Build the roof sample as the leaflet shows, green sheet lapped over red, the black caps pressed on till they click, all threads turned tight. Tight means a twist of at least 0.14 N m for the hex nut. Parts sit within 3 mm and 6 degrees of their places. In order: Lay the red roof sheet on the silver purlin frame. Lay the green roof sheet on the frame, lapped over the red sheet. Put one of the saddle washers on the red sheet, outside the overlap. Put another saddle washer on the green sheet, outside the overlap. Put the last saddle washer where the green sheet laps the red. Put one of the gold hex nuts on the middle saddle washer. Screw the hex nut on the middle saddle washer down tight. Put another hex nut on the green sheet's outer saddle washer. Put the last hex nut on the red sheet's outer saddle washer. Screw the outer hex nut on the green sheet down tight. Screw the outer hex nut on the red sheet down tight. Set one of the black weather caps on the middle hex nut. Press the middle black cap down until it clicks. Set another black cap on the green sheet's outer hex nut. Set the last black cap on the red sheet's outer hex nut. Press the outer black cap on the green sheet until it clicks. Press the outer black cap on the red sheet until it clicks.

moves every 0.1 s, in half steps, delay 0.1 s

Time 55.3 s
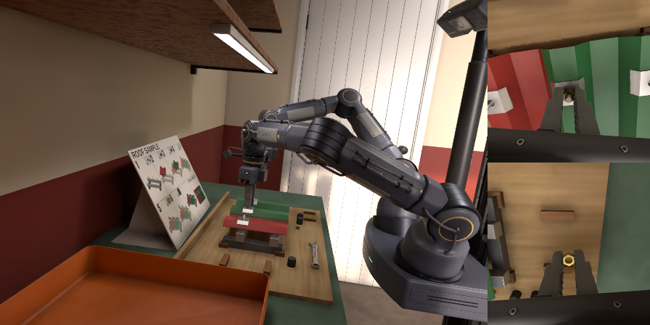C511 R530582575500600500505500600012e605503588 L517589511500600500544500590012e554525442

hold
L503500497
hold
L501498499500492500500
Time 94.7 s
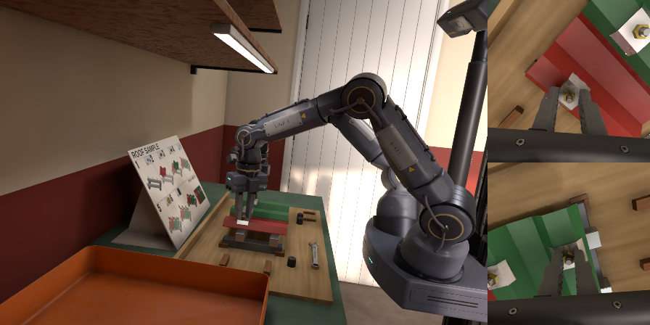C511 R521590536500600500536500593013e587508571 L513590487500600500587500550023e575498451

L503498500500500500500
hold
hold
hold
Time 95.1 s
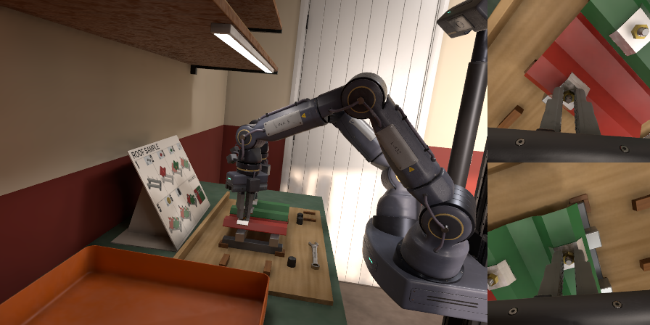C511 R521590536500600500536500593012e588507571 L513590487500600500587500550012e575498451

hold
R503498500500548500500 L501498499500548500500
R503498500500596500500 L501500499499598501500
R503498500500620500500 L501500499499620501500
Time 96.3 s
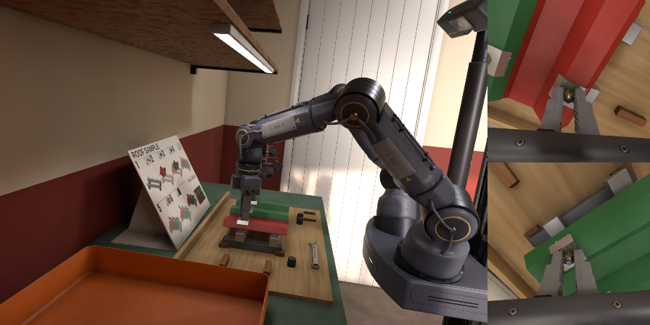C511 R521590536500600500572500430012e590501559 L514590486500600500512500401012e569503439

R501498499500620500500 L499500501500620500500e482522475
R501498499500620500500 L499500501500620500500
R501498499500620500500 L499500501501620501500
R501498499500620500500 L499500504501620501500
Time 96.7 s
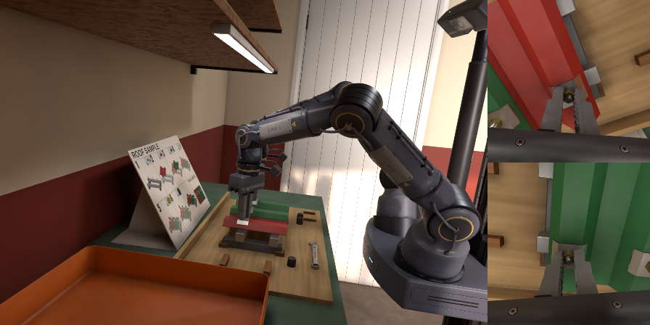C511 R521590536500600500493500400012e590498553 L514590486501600499432500427012e566506434

R501498499500620500500 L499500504501620501500
R501498499500620500500 L499500504501622501500
R501498499501622501500 L502500504501622501500e485526481
R501498499501622501500 L502500504501622501500
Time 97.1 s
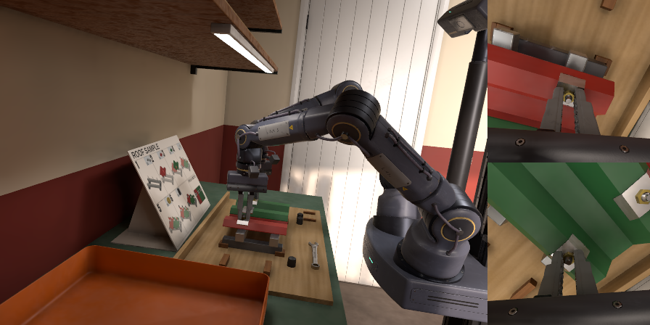C511 R521590536500600500420500441012e591497546 L513590486500600499400500505012e564510431

R501498499499620501500 L502500504501622501500
R503498500499622501500 L502500504500624500500
R503498500500620500500 L503500506500620500500e484530485
R503498500500620500500 L504500504500620500500
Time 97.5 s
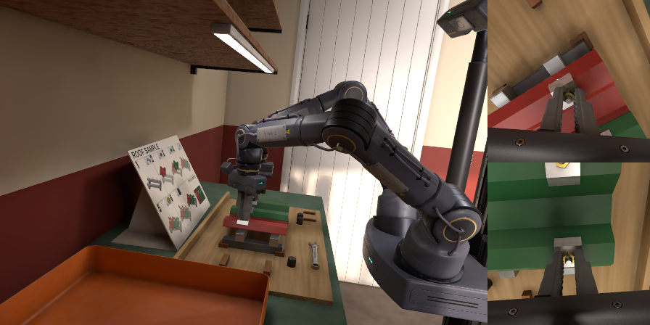C511 R521590536500600500406500534012e592497536 L513590486500600499448500586012e561516426

R501498499500614500511 L503500503500614500511
R501498499501572501500 L503500503501574499500
R501498499501528501500 L503500503501528499500
hold
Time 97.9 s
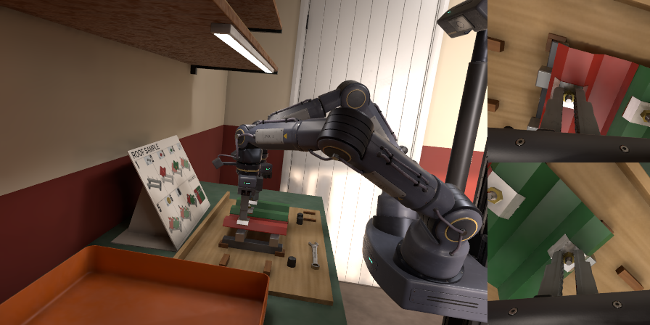C511 R521590536500600500437500578012e592497531 L513590487500600500500500600019e560519425

R503498500 L503498500
hold
R503500503500492500500 L503498500500492500500
R501500501500454500500 L503498500500454500500
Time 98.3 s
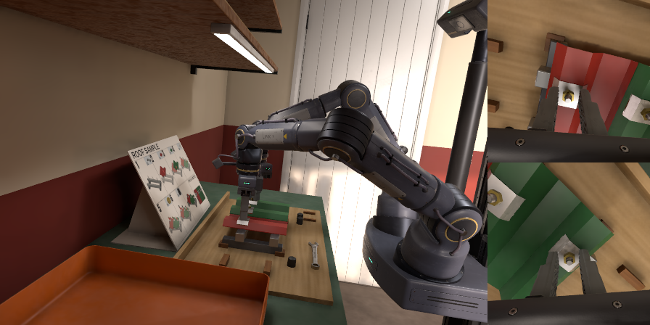C511 R521590536500600500437500578023e592497531 L513590487500600500500500600023e560519425

R501498501500412500500 L501498501500414500500
R501498501500390500500 L501498501500392500500
R503498500500386500500 L501498501500386500500e508484512
R503498500500388500500 L503498500500386500500
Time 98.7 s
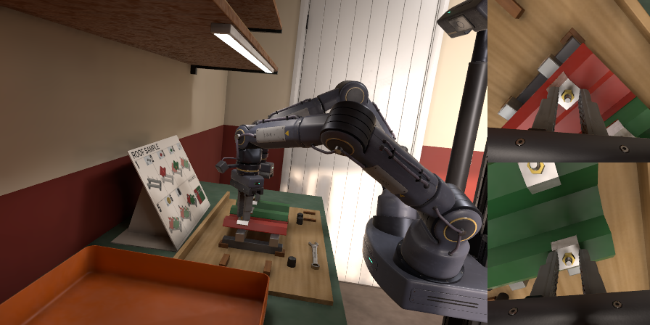C511 R521590536500600500404500527023e592497536 L513590487500600500443500582023e561516427

R503498500500386500500 L503498500500386500500
R501498501500388500500 L503498500500388500500
R501500501500386500500 L501498501500384500500e508486515
R501500501500386500500 L503498500500386500500
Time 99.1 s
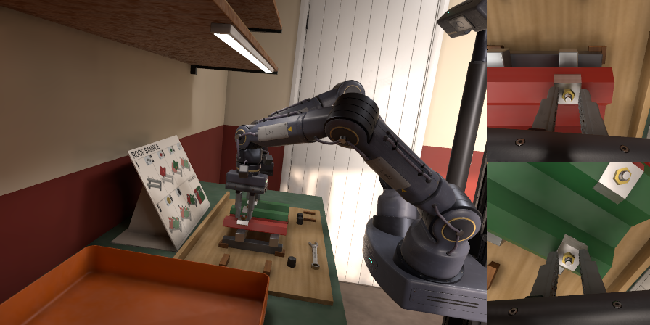C511 R521590536500600500414500448023e591497543 L513590487500600500401500514023e563511430

R503498500500384500500 L503500500500384500500
R503498500500388500500 L503498500500388500500
R503498500500388500500 L501498501500388500500
R503498500500386500500 L500498500500386500500
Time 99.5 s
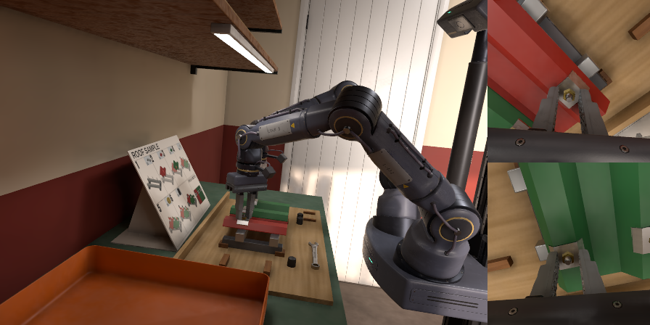C511 R521590536500600500479500402023e591498550 L513590487500600500422500437023e566508433

R503498500500386500500 L501498499500386500500e506490517
R503500500500386500500 L503498500501384501500
R501500501501386501500 L503498500501386501500
R501500501501384501500 L503498500500386500500
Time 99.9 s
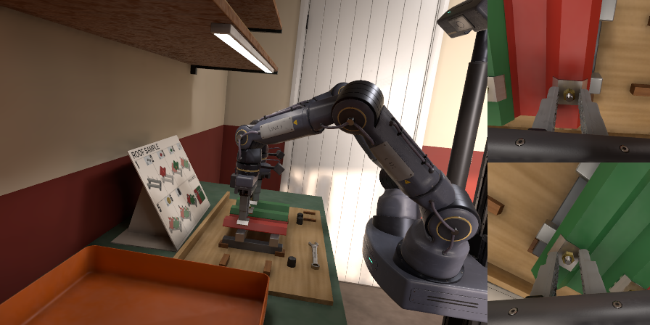C511 R521590536500600500566500425023e590500558 L513590487500600500504500400023e569504438

R503498500500386500500 L503498500501386499500
R503498500500386500500 L503500500501384499500
R501498499500394500500 L501498499500394500500
R501500499500424500500 L500498500500424500500e503496514
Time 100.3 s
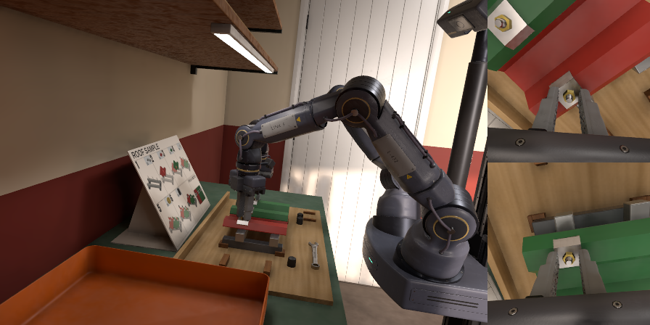C511 R521590536500600500600500495023e589502563 L513590487500600500575500433023e571501443

R503500500500458500477 L500498500501458501477
R503498500501484501500 L503500500500484500500
R501498499500494500500 L504498498500494500500
R501498499500498500500 L503498500
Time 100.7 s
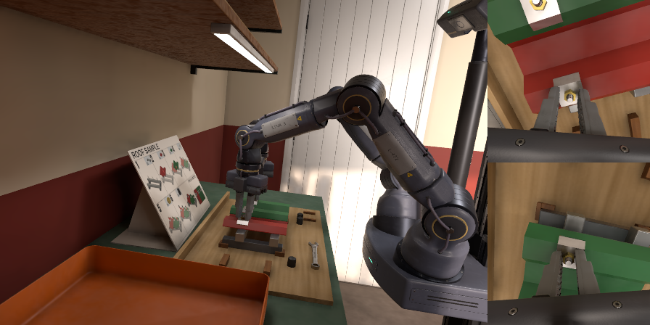C511 R521590536500600500599500515013e589503565 L513590487500600500586500449014e572500444

hold
hold
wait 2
R501498499500546500500 L500498500499546501500
R501498499500590500500 L500498500499592501500
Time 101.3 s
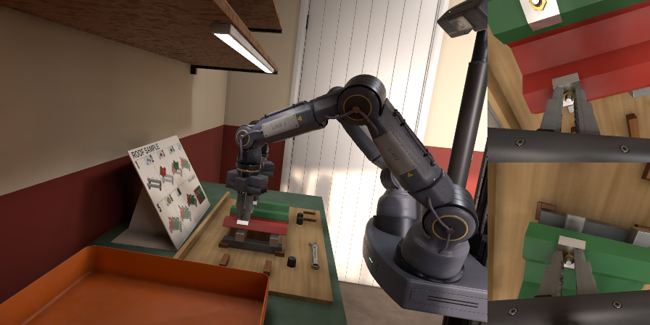C511 R521590536500600500600500505012e589503564 L513590487500600500581500441012e571501444

R501498499500612500500e502492480 L500498500500614500500
R501498499500614500500 L500498500501616501500
R501498499500614500500 L501498501501614501500
R501498499500616500500 L501498501501616501500e483520474
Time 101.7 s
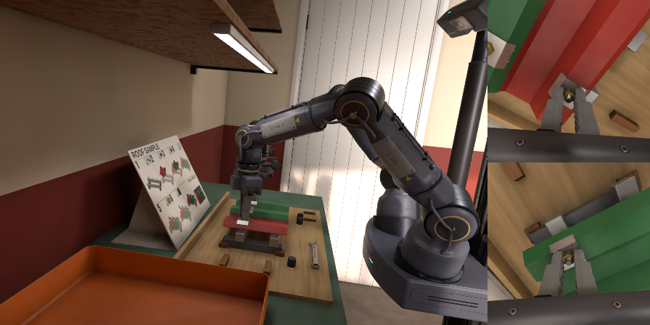C511 R521590536500600500579500439012e589501561 L513590486500600500523500403012e570502440

R501498499500614500500 L501498501500616500500
R501498499500612500500 L501498501500616500500
R501498499500614500500 L501498501500616500500
R501498499500614500500 L501498501501616501500
